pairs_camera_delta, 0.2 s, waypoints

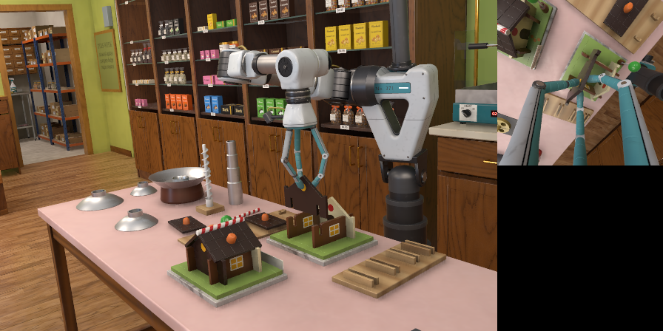R 137 47 1261, 9 97 22, 81 -20 55, 19, tips 0 -7 198, 17 10 200, -18 10 200. Base. Camera 502, -8 -97 -22

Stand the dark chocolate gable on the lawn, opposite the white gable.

position x=+1 y=+15 z=+6 rotation rx=+0.4 ry=+0.0 rz=-0.1 grip=-14 thumb thumb_x=+0 thumb_y=+6 thumb_z=-2 index index_x=-2 index_y=-6 index_z=-1 middle middle_x=+1 middle_y=-5 middle_z=-1 | base forward=+0 left=+0 turn_left=+0.0
